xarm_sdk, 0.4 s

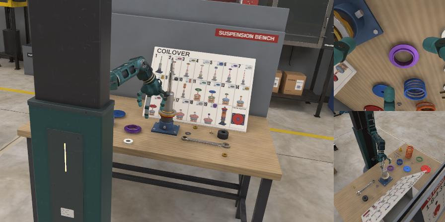R 394 -129 134, 17 5 -98, -53 85 -5, 101, tips 0 -59 153, 51 30 153, -51 29 153. Base. Camera -967 -430 692, 92 15 -37, 19 -98 9
arm.set_servo_cartesian([394.0, -128.7, 133.9, -177.0, 9.9, -147.7])
arm.set_gripper_position(583)
arm.move_thumb(0.0, -59.2, 152.7)
arm.move_index(51.1, 29.5, 152.6)
arm.move_middle(-51.0, 29.4, 152.5)
base.move(0.0, 0.0, 0.0)

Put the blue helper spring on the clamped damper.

arm.set_servo_cartesian([393.4, -18.1, 115.4, -178.0, 9.9, -145.1])
arm.move_thumb(0.0, -58.9, 152.9)
arm.move_index(51.3, 30.0, 152.5)
arm.move_middle(-50.4, 29.7, 152.5)
